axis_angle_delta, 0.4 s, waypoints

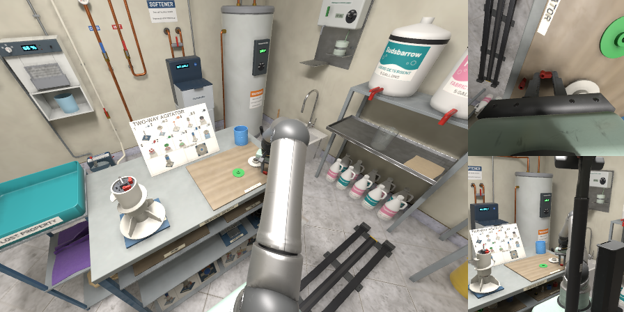R 515 -420 29, 0 -1 -100, 84 54 0, 25. Base. Camera 4 105 736, 64 -41 -65, -54 -84 0

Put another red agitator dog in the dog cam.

position: 0.1 0.8 2.3; rotation: 0.00 0.00 1.00 4.0; gripper: 0.0
